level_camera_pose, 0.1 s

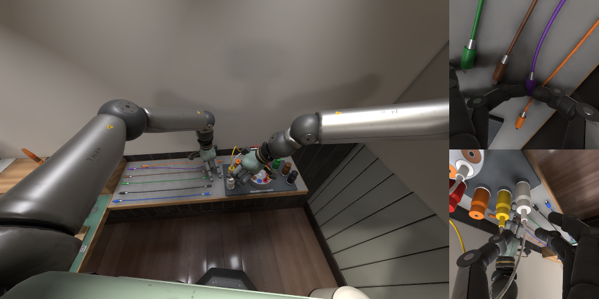R 52 501 363, -48 85 23, -44 0 -90, 30, tips 0 -25 145, 23 41 147, 0 23 147, -23 41 147. L -86 658 508, 0 100 -1, -45 1 89, 4, tips 0 19 129, 23 -94 136, 0 -3 132, -23 -94 136. Base. Camera 1512, 0 72 69, 100 0 0
R513625341452585523456500410030t500500500i500500500m500500500r500500500 L478665377500600499455501589004t500500500i500500500m500500500r500500500 B500500500

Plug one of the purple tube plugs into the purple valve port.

Rt500501500i500500501 L478665377500600500455500589000t500485492i500505503m500522483r500506504
